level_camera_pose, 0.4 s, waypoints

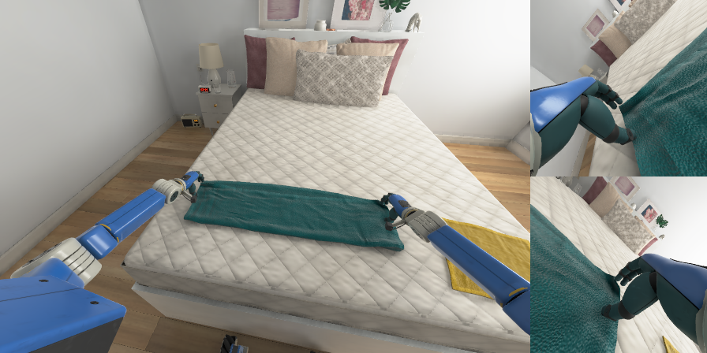R 488 625 498, 6 92 38, 15 -38 91, 56, tips 15 11 124, 21 83 125, 4 82 125. L -305 626 633, 6 93 37, -14 37 -92, 57, tips 15 -11 124, 22 -83 125, 4 -83 125. Base. Head 9 41. Camera 665, 0 66 75, 100 0 0
R622656374506592538515462591056t500500500i500500500m500500500 L424657408506593537486537408057t500500500i500500500m500500500 B500500500 E500500

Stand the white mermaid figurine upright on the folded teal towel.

R626651394508586551513449585056 L426652429508586551487552415057t499501500
